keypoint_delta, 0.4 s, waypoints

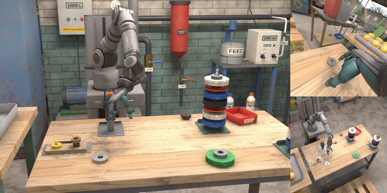R -91 430 1096, 19 94 -29, -84 1 -54, 48, tips 13 -2 105, 13 81 106, 5 37 62. Base. Camera 559, 0 30 95, 100 0 0

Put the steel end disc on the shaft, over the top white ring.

R440577426482499470475498506t500500500i500500500m500500499 B500500500
